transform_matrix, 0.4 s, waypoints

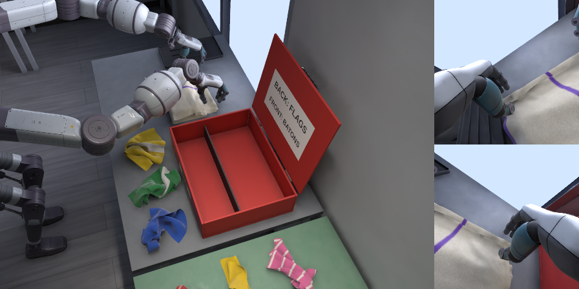R 1005 -64 48, 0 1 -100, 100 1 0, 42, tips 22 27 153, 29 89 155, 6 90 155. L 997 203 46, -1 0 -100, -100 1 1, 42, tips 22 -27 153, 30 -89 155, 6 -89 154. Base. Camera 635 -1239 1254, 20 59 -78, 95 -32 0
right matrix: -0.013 1.000 -0.004 1.005 1.000 0.013 0.006 -0.064 0.006 -0.004 -1.000 0.048; gripper: 0.042; thumb: 0.022 0.027 0.153; index: 0.029 0.089 0.155; middle: 0.006 0.090 0.155
left matrix: -0.006 -1.000 -0.009 0.997 -1.000 0.006 0.005 0.203 -0.005 0.009 -1.000 0.046; gripper: 0.042; thumb: 0.022 -0.027 0.153; index: 0.030 -0.089 0.155; middle: 0.006 -0.089 0.154
base: 0.000 0.000 0.000

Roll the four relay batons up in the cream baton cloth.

right matrix: -0.013 1.000 -0.003 1.007 1.000 0.013 0.006 -0.065 0.006 -0.003 -1.000 0.042; thumb: 0.022 0.026 0.153; index: 0.030 0.089 0.155
left matrix: -0.007 -1.000 -0.008 0.999 -1.000 0.006 0.005 0.203 -0.005 0.008 -1.000 0.040; thumb: 0.022 -0.026 0.153; index: 0.030 -0.090 0.154; middle: 0.006 -0.090 0.155
